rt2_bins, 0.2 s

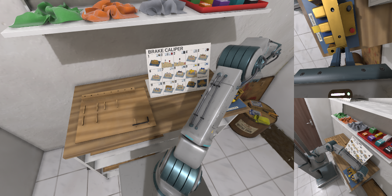R 376 -545 116, 2 0 -100, 99 -14 2, 11. Base. Head -15 49. Camera -1 129 612, 64 -17 -75, -26 -96 0

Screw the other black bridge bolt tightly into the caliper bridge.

0 128 128 128 128 128 128 254 128 128 128 128 128
